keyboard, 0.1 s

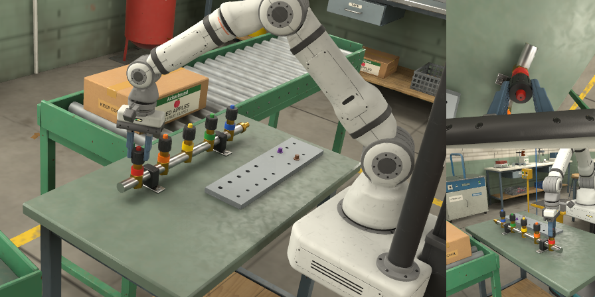R -126 749 1405, 0 100 0, -99 0 15, 32. Base. Camera 866, 6 45 89, 99 -12 0

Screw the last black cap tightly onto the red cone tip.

> e4 x12
